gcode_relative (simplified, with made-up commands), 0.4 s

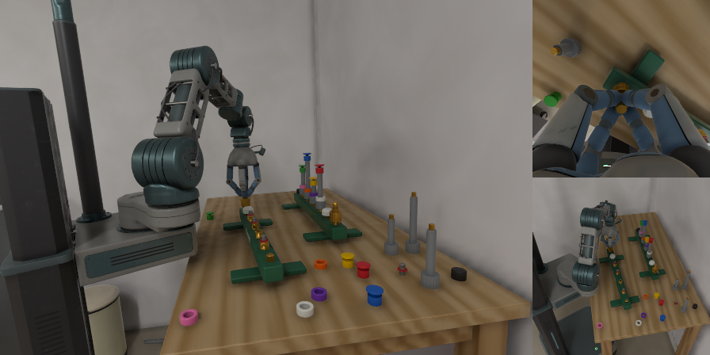R 404 107 939, 0 0 -100, -55 -83 0, 9, tips 0 -13 157, 13 0 156, 0 15 157, -15 0 156. Base. Camera -64 -806 1150, 52 84 -16, 85 -53 -6

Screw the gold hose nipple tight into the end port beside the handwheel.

G91 G1 X0.2 Y-0.5 Z-0.8 A-0.4 B0.1 C-0.3 S24.5
M100 (thumb) 0.0 -18.8 4.8
M100 (index) 22.5 -1.0 7.7
M100 (middle) 0.0 22.2 7.5
M100 (ring) -22.6 -1.0 6.8
